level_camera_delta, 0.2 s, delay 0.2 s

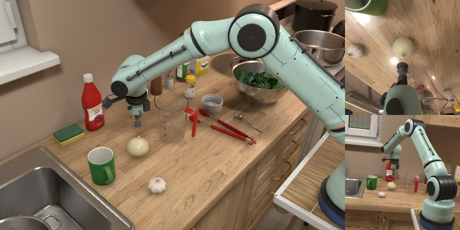R -105 624 830, 0 100 0, -54 0 84, 40. Camera 746, 1 57 82, 100 -1 0

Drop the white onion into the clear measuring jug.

R501503501500500500500
